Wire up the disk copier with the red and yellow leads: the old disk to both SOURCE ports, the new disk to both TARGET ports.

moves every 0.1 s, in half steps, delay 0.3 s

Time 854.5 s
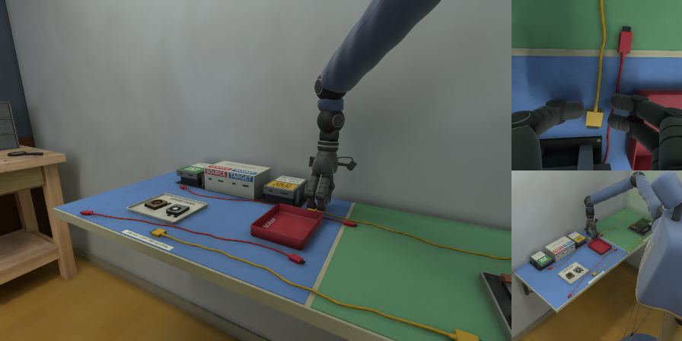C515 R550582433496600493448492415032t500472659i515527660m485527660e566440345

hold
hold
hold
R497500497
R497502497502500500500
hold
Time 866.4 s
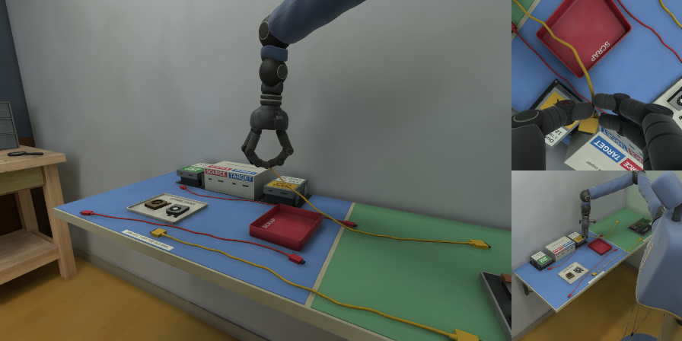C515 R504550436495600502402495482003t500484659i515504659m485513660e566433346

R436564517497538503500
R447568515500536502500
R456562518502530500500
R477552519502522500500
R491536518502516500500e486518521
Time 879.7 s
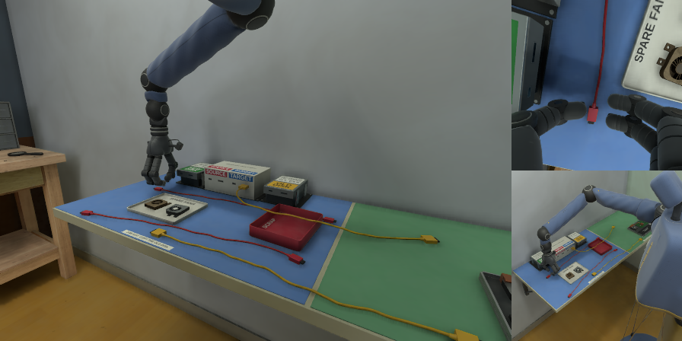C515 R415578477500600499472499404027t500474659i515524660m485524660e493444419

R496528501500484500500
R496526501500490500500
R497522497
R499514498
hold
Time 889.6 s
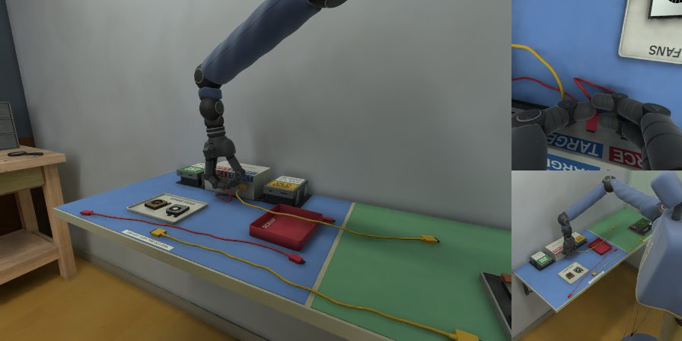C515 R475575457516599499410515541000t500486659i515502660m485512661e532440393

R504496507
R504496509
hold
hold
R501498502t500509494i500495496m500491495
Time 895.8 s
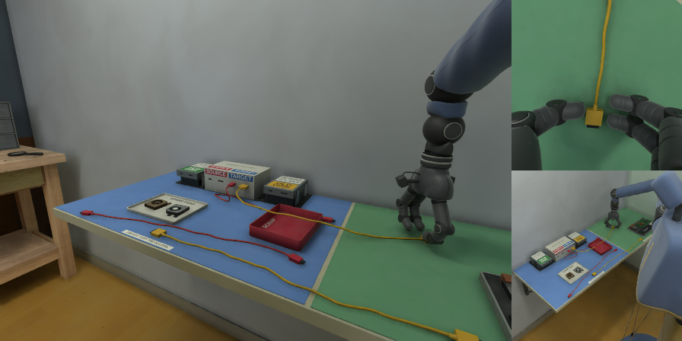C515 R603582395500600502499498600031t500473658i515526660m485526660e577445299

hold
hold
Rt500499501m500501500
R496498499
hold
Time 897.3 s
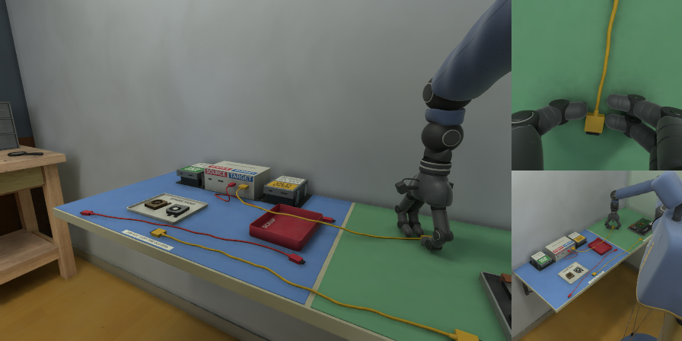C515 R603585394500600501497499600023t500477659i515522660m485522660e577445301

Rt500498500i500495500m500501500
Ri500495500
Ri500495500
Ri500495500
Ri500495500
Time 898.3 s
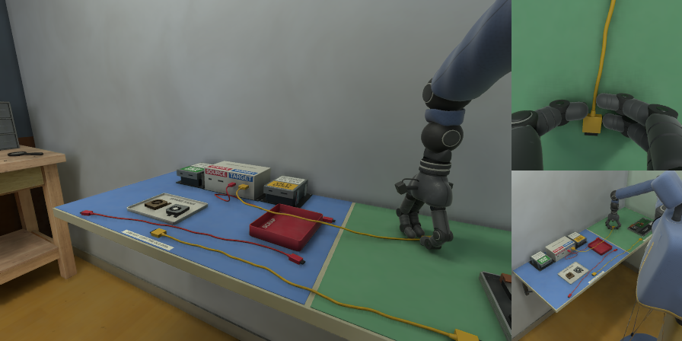C515 R603586395500600502497498600014t500477658i515508660m485519660e577445301

Rt500502500i500499501m500497500
hold
Ri500499500m500496499
Rt500503500i500498500m500495499
hold
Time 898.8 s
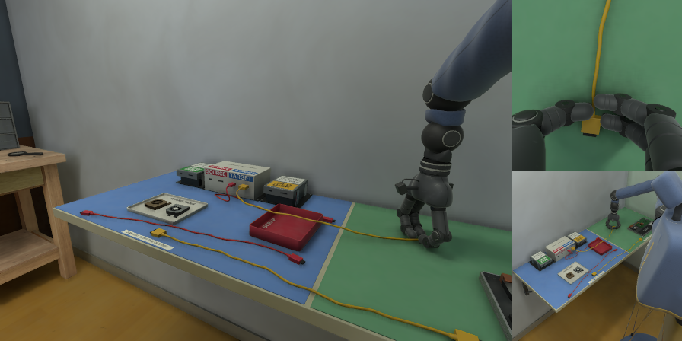C515 R603586394500600502497498600004t500484657i515505658m485516659e577445301

hold
Rt500505498i500497499m500494498
Rt500506497i500496498m500493497
R497496497t500507496i500495497m500492496
R494476499500498500500t500508496i500495497m500491496
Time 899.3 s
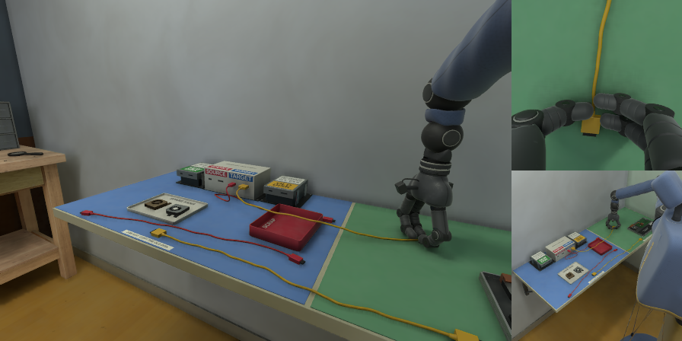C515 R603586394500600502497498600004t500484658i515505659m485516660e577445301

R487452501500496500500t500507497
R466426504500492500500t500505498i500498499m500494498
R442412508500488500500
R425412510500486502500t500506497i500497499m500493498
R414416513500484502500t500507496i500496498m500492497
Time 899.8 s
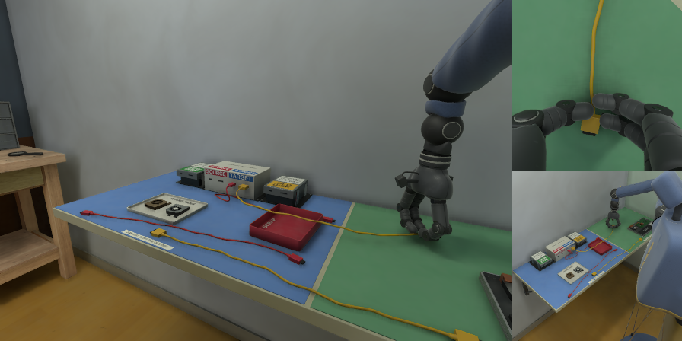C515 R601580395500600502495498600002t500484658i515503659m485515660e577445298

R411422517500482500500t500508495i500495497
R409426516500482498500t500509495i500494497m500491496
R401434516501482496500t500510494i500494496m500490495
R394446519504482493500
R389464523505482495500
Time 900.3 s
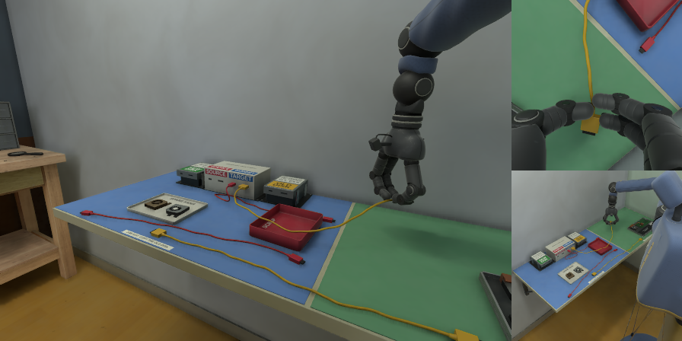C515 R581558398500600503481497598002t500484659i515503659m485515661e577443291

R384480524502482499500
R386492525500484502500t500509495i500495497m500490496
R386498525497484503500i500496497m500491496
R384498526497484503500t500508496i500497498m500492497
R384498526499484504500t500507497
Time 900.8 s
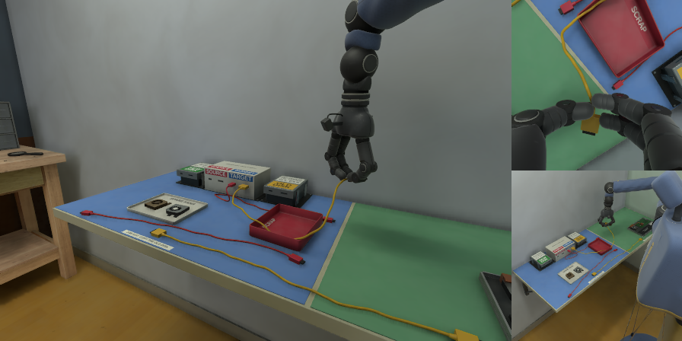C515 R553548403504600506465495594002t500485659i515502659m485515661e577442295

R384498524499484504500t500505497i500498499m500494497
R385498523500482502500t500506497m500493497
R384498524498482501500
R384498524498484501500
R384500526499484504500
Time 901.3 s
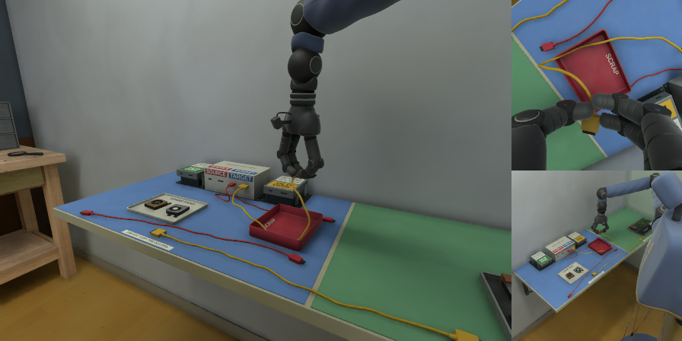C515 R524549410501600505452496588002t500485659i515502659m485515661e575443312

R385502529499484504500
R388504534497482503500
R391508540498482501500
R394514545498484501500
R397518550497484503500
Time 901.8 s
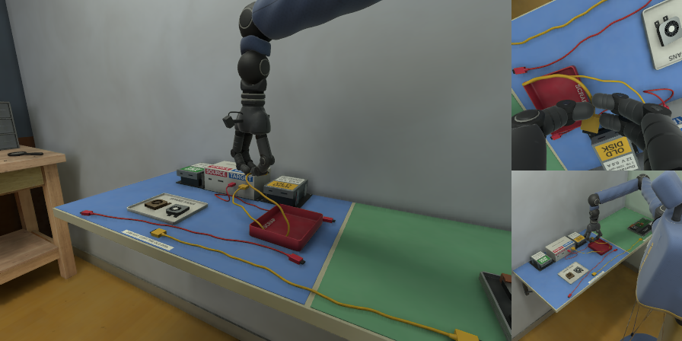C515 R494550417499600504439496579002t500485659i515502659m485515661e569445336

R400520553495484503500e438436614
R400520553496484501500e426408622
R392520561498482501500e412420626
R384522568500480500500t500507496i500497498m500492497
R391524563500482500500t500508495i500496497
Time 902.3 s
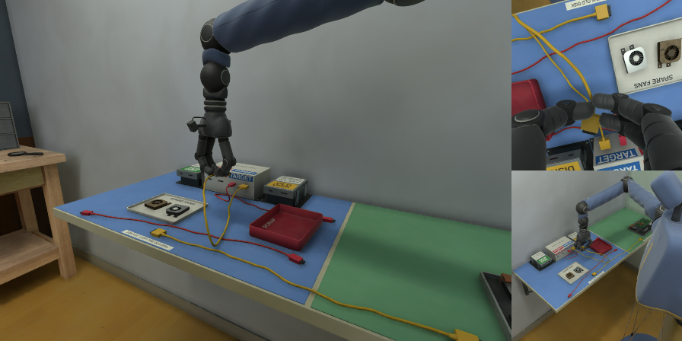C515 R469555428497600500429498570002t500485659i515502660m485515661e556447364

R407522557500484500500t500509495i500495497m500491496
R415522565501482502500t500508495i500496497
R423524577501482502500t500509495i500495497e422516571
R438528590502484500500t500510494m500490495e419512566
R451528597502484500500t500511494i500494496m500489495e423516559
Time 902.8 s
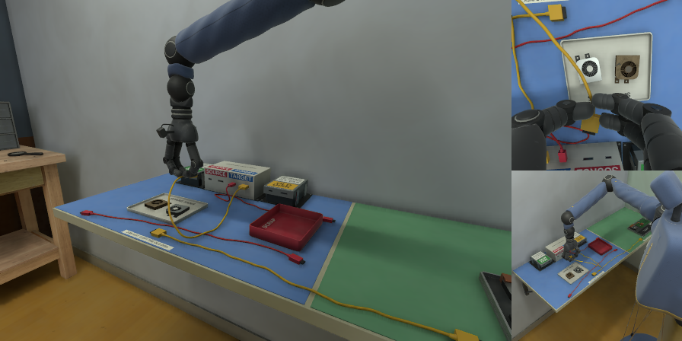C515 R441562445497600497418499558001t500485659i515502659m485515661e533439393

R468528595502484500500e432518547
R481528584502486500500
R496524563502492500500
R504522540502496500500
R506512518
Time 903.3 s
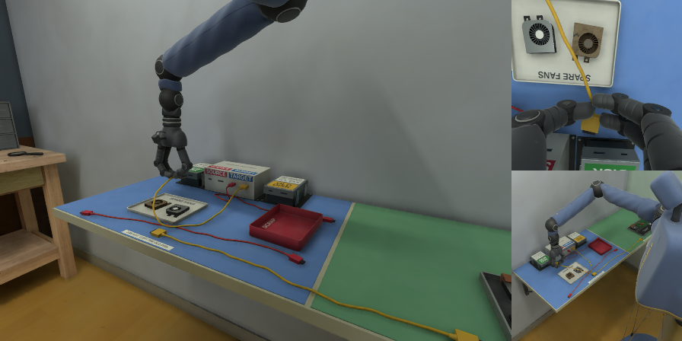C515 R427570469497600496410499544001t500485659i515502659m485515661e511442409

Rt500508495i500496497m500491496
Rt500506497i500498499m500493497
hold
hold
Ri500497498
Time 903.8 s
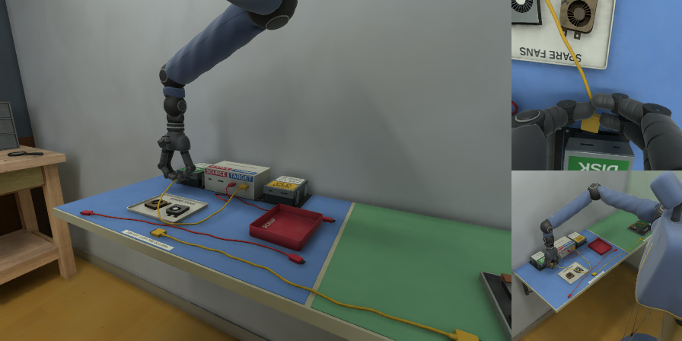C515 R428574476496600497409498542001t500485659i515502659m485515661e505445413

R500498498
hold
R499496496
hold
R499496498
hold
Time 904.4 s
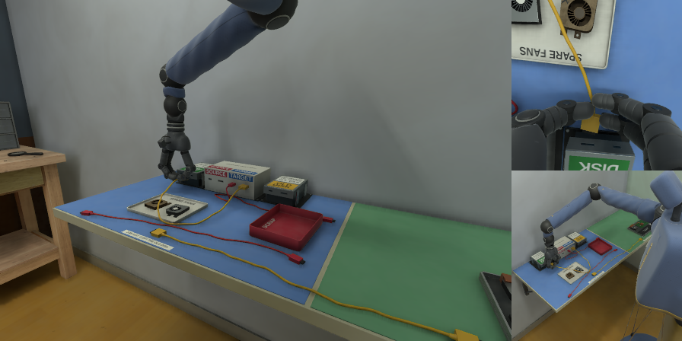C515 R428575477497600497409498542001t500485660i515503660m485515661e506445413

R500496500499498496500
R501496502499496489500
R500494506498494485500e451480529
R500494508498494483500
R502492509498494483500
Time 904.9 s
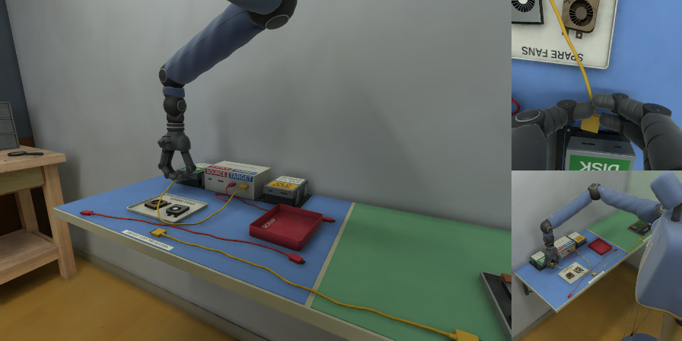C515 R428574477498600497409500541001t500485660i515503660m485515661e505445413

R504496509498496485500
R502498507
hold
hold
hold
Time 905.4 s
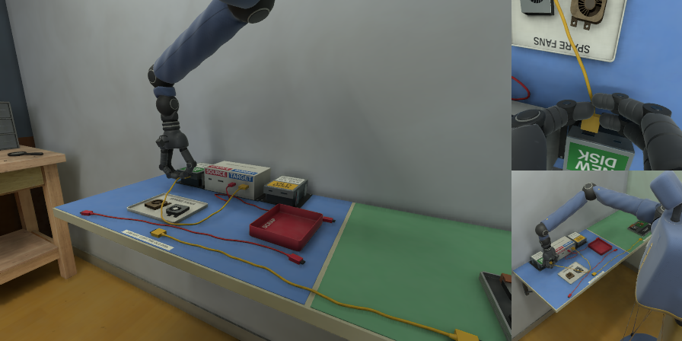C515 R430574479512599495408513537001t500485660i515503660m485515661e494441419

Re486480507
hold
hold
hold
hold
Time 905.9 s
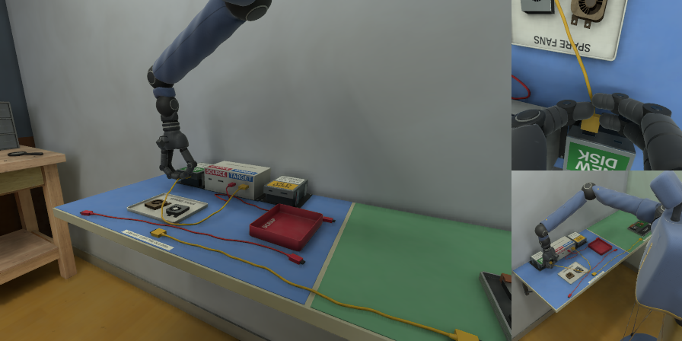C515 R430574479512599495408513537001t500485660i515503660m485515661e492439419

R502498500
R502500500500500498500
R502500500
hold
R500496500
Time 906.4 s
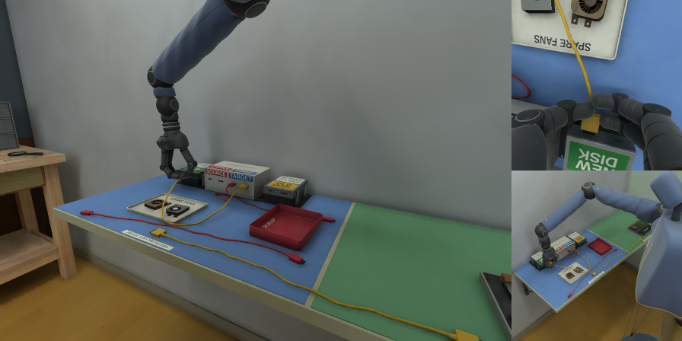C515 R430574480512599495408513537001t500485660i515503660m485515661e492438420

R500498500
R500498502
R500498502m500492497
Rt500507496i500496498
Rt500508495i500495497m500491496
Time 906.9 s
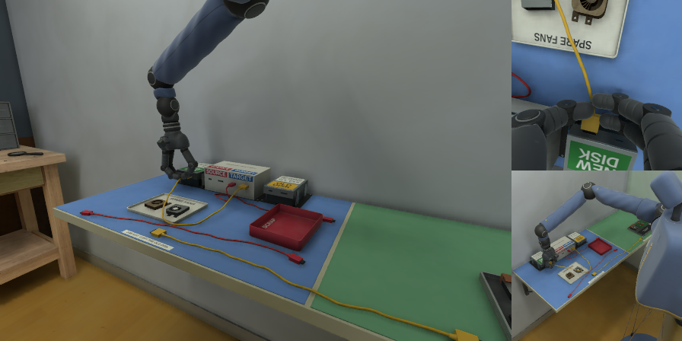C515 R431575480513599495408514537001t500485660i515503660m485515661e491438420

Rt500509494m500490495
Rt500510494i500494496m500489495
Rt500511493i500493495
Rm500489495
R499496498
Ri500493496
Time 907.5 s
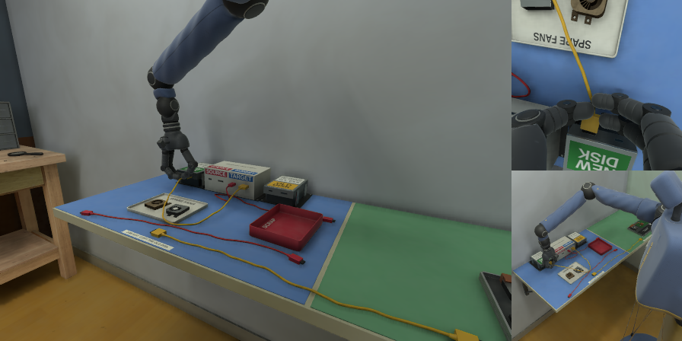C515 R431575480513599495408514537000t500485659i515502660m485514661e491438420

hold
R498498500t500510494i500494496m500490495
R500496502t500511493m500489495
hold
hold
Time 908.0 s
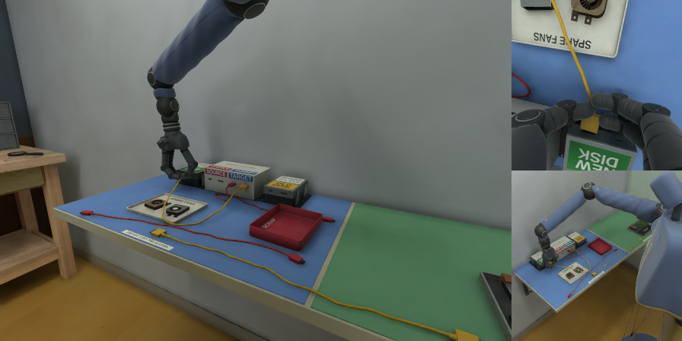C515 R431575480513599495408514537000t500485659i515502660m485514661e491438420

hold
R498498500
R499496498
R497496497
Rt500510494m500490496
R498496500
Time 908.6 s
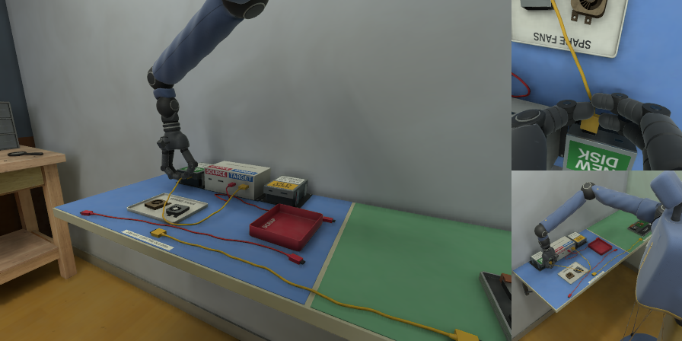C515 R431575480513599495408514537000t500485659i515502660m485514661e491438420

R500496502
Rt500511493m500490495
Ri500493496m500489495
hold
hold
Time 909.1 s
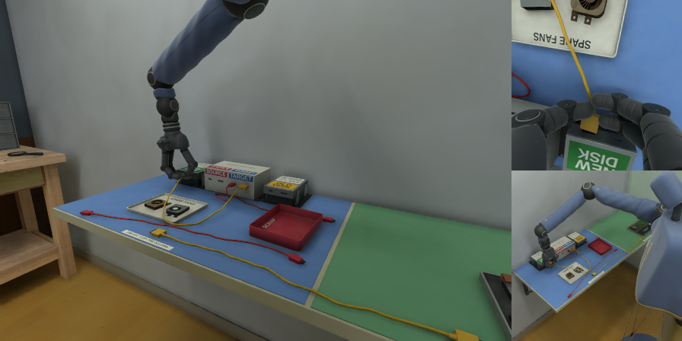C515 R431575480513599495408514537000t500485660i515502660m485514661e491438420

R498496500
R497496497
R495496495
R496496493t500510494i500495496m500491496
R496494493t500508495i500496497m500492497
R495492495t500506497i500498499m500494498
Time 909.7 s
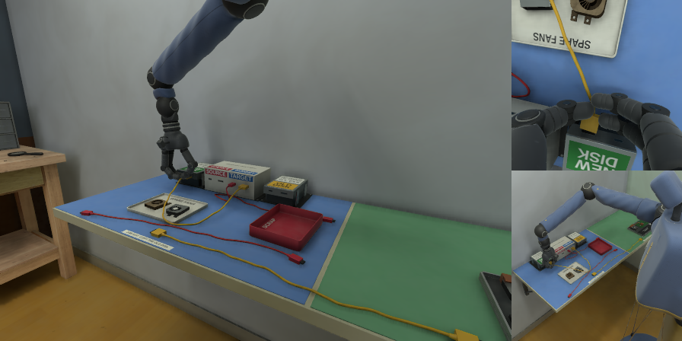C515 R430575480513599495408514537000t500485660i515501660m485513661e491438420

Rt500505497i500499499m500495498
hold
R499498498
hold
hold
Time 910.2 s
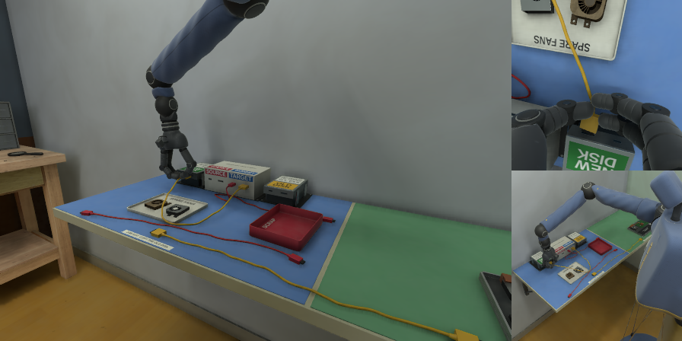C515 R430574479513599495408514537000t500485660i515502660m485513661e491438420

R499496498497500495500e475494510
R499496498494498490500e452486519
R494496499493498488500e441488522
R494496499493498488500e439490522
R498496500492498490500
R498494500494498492500
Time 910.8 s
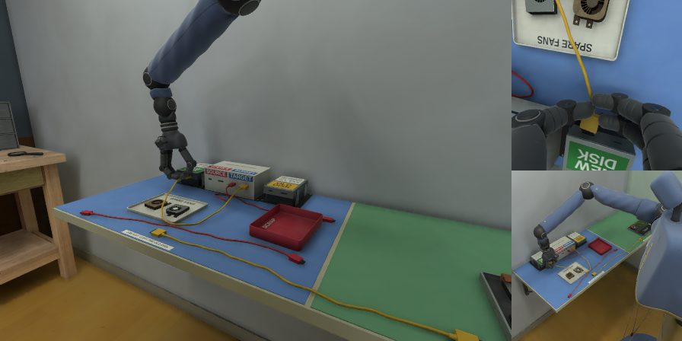C515 R430574479517598492408519535001t500485660i515502660m485513661e487436422

hold
hold
hold
hold
hold
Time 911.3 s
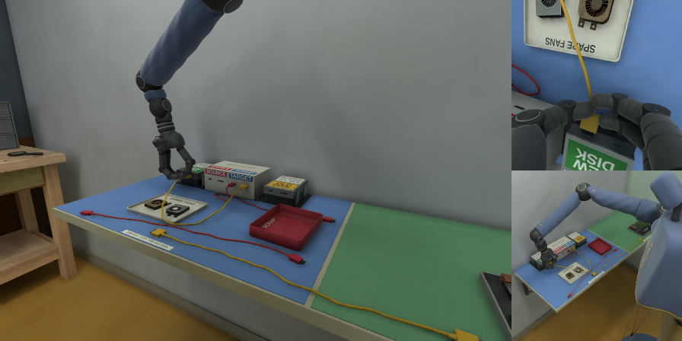C515 R430574479524596488409526533001t500485660i515502660m485513661e477434425

hold
R497496497
hold
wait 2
R500500500
R501502502500498498500
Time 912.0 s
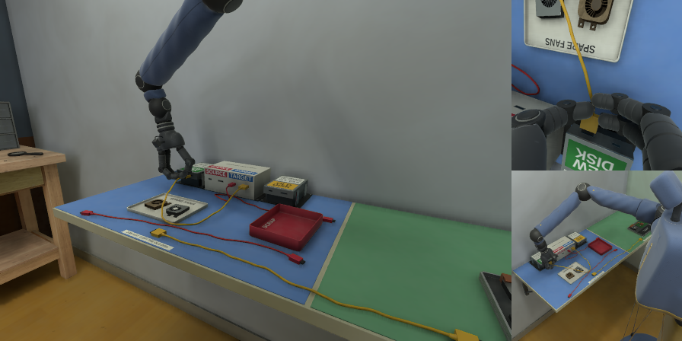C515 R430574479524596488409526533001t500485660i515502660m485513661e477434425

R501502502
R501498502
R502498500
R502498500
hold
hold
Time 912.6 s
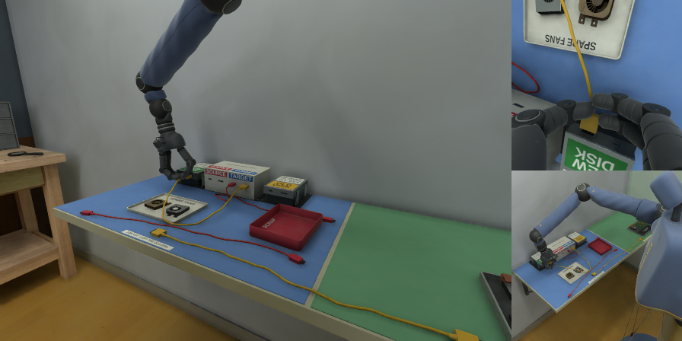C515 R430575480524596488409527532001t500485660i515502660m485513661e476435425

hold
R500496502
R501496504
R503496505
R505496505
R504498507
R504498509
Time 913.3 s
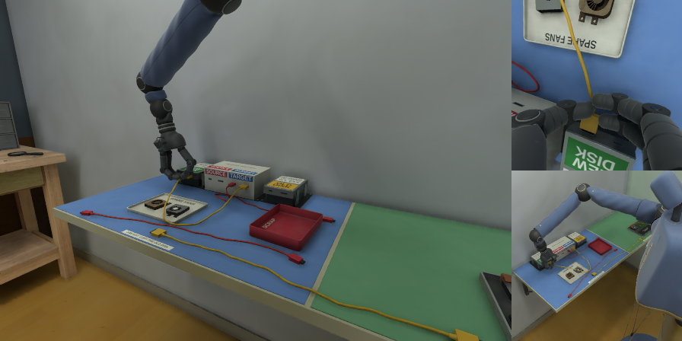C515 R431575481524596488409527532001t500485660i515502660m485513661e476435425

R504496509
R504496507
R504496507
hold
hold
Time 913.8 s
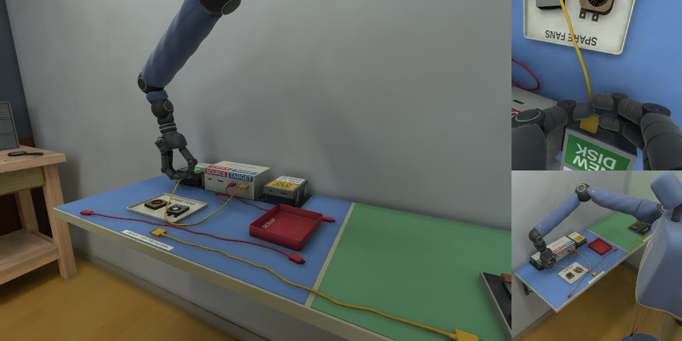C515 R431575482524596488409527532001t500485660i515502660m485513660e476435425

R501498504t500504497i500500498m500496498
R500498500t500498498i500509500m500502499
Rt500492500i500518500m500509500
R499496498t500490499i500519500m500511500
Rt500490500i500514500
Rt500493500
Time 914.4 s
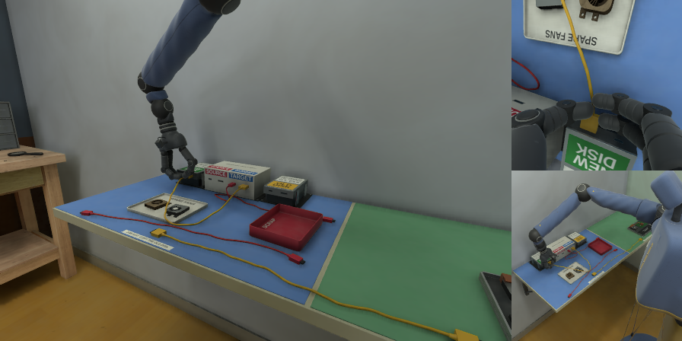C515 R431575482525596488409527532002t500484660i515504660m485513660e476435425

R497494497t500498500
Rt500501500
hold
R497498497
hold
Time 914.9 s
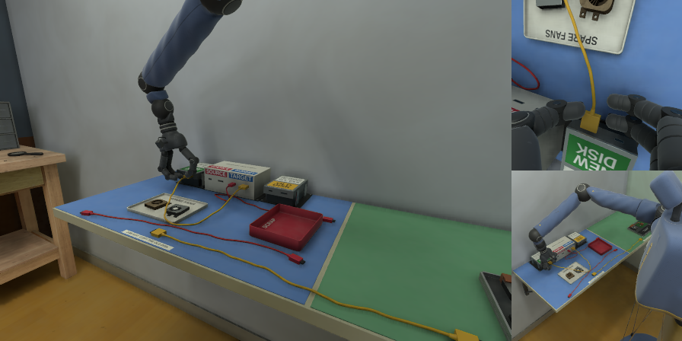C515 R432575482524596488409527532029t500473659i515523660m485524660e476435425

hold
R489484479502502500500t500496500i500505500m500504500
R480470458t500492500i500508500m500508500
R488458433501504502500e530456487
R508460418501508504500i500505500e549440477
R545472421501512504500i500502500e574458467
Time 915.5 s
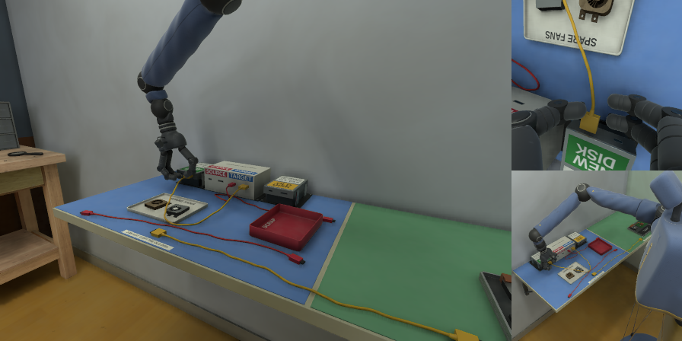C515 R431574481524596489409527533029t500474658i515525660m485525660e477434425

R577488433501512504500e595486458
R595500443501512504500e605500450
R598502446501512504500e604506446
R594504447501512504500e599508443
R592502447501510504500e601518437
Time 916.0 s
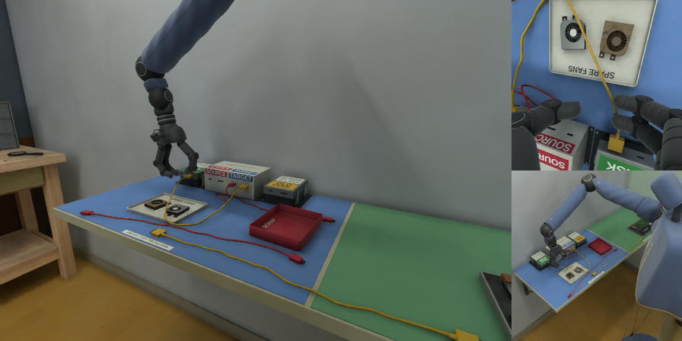C515 R438567463521597489411523540043t500466658i515532660m485532660e493423418

R591502449501510504500
R594502447501512504500
R596504446503512503500
R596502446503512503500e587508419
R596502448503512503500e576504420
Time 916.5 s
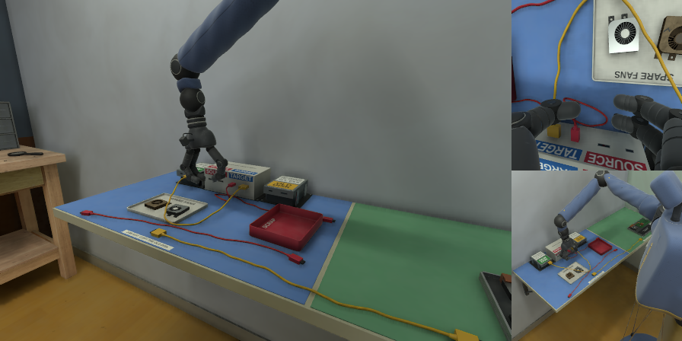C515 R463568450515598489415519549043t500466658i515532660m485532660e521425401

R593500449503510503500
R596502448503510503500
R596502446503512503500
R596502446503512503500
R596502448503512503500
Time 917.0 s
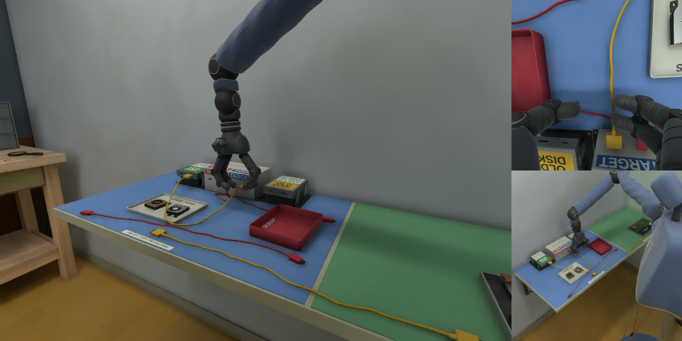C515 R489569437511599491420514558043t500466658i515532660m485532660e544426379

R594502447503510503500e558532395
R594502447503510503500e555540388
R596502446503512503500
R598504446504512501500
R595504452504512501500
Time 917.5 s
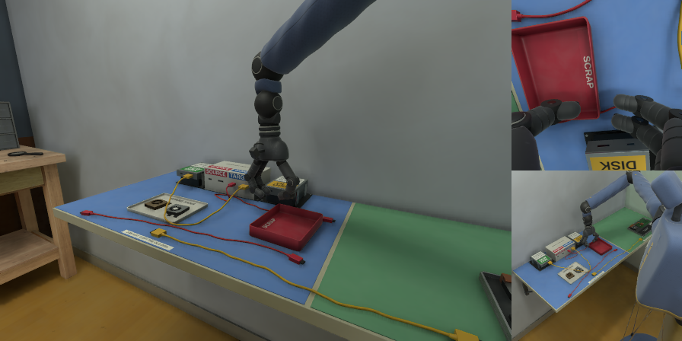C515 R514571424506600493426509566043t500466658i515532660m485532660e563432352

R593508459504512501500
R584516484503510503500
R571524512502508500500
R548524529502506500500e495516519
R527520532e494512525
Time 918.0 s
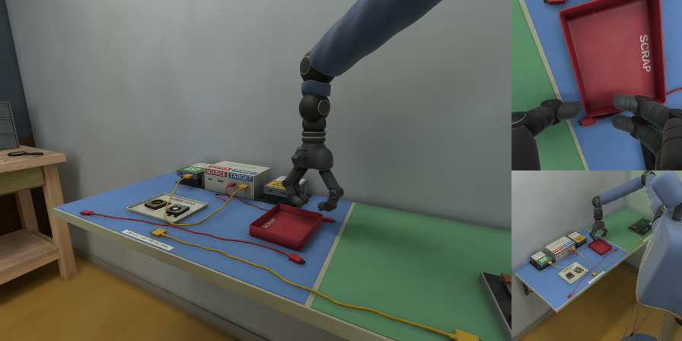C515 R540572412503600496433505574043t500466658i515532660m485532660e573439325

R510508517
hold
R497496497
hold
hold
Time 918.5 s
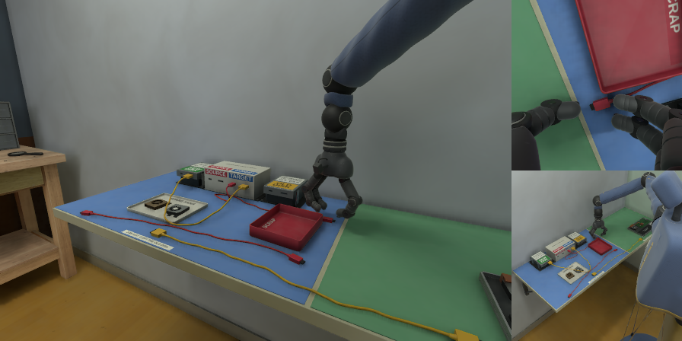C515 R552578418501600497436503577043t500466658i515532660m485532660e573441326

hold
R498496500
R498496501
hold
hold
